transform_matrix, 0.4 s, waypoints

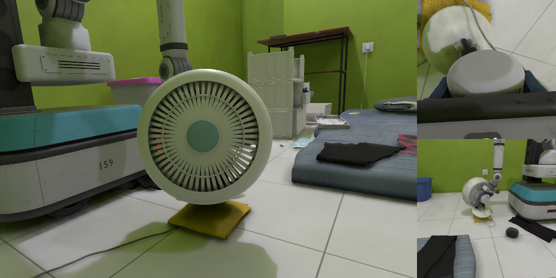R 78 -541 172, -11 -53 -84, 56 -73 38, 87. Camera -417 -866 309, 81 55 -19, 55 -83 -5
matrix: 0.821 0.561 -0.109 0.078 0.431 -0.733 -0.526 -0.541 -0.375 0.385 -0.843 0.172; gripper: 0.087

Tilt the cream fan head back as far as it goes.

matrix: 0.812 0.569 -0.130 0.076 0.422 -0.726 -0.543 -0.540 -0.403 0.386 -0.830 0.161; gripper: 0.078
